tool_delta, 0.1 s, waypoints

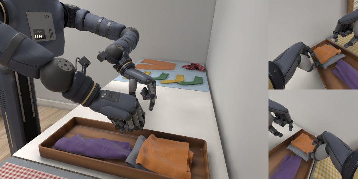R 2 269 450, 29 93 24, 95 -27 -13, 17, tips 15 24 124, 15 70 125, 7 43 74, -10 40 66, -21 39 60. L 42 270 581, 13 92 -38, -86 29 41, 17, tips 15 -24 124, 15 -70 126, 7 -43 75, -10 -40 66, -22 -39 59. Base. Camera 401, 1 34 94, 100 -4 0

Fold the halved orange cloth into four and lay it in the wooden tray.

R505490476499501498507t501496500i500504500m500500500r500500500l500499499 L493508474501501501507t500504500i500496500m500500500l500500499 B500500499
